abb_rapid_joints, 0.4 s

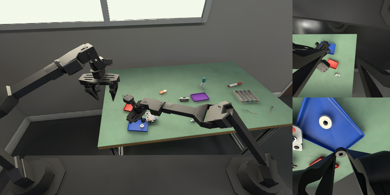R joints 60 47 58 -4 50 10, 391 71 57, 26 33 -91, -78 62 0, 23. L joints 49 5 73 4 101 42, 300 171 315, -4 -6 -100, 13 99 -7, 66. Camera -124 0 712, 73 0 -68, 0 -100 0
T_ROB_R: MoveAbsJ [59.6,47.0,58.3,-4.3,50.0,10.0], vmax, fine, tool0;
T_ROB_R: g_MoveTo 22.7;
T_ROB_L: MoveAbsJ [49.1,4.9,72.6,4.2,101.1,42.1], vmax, fine, tool0;
T_ROB_L: g_MoveTo 66.0;

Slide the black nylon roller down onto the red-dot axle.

T_ROB_R: MoveAbsJ [56.5,36.9,68.1,-4.6,49.2,10.6], vmax, fine, tool0;
T_ROB_R: g_MoveTo 18.8;
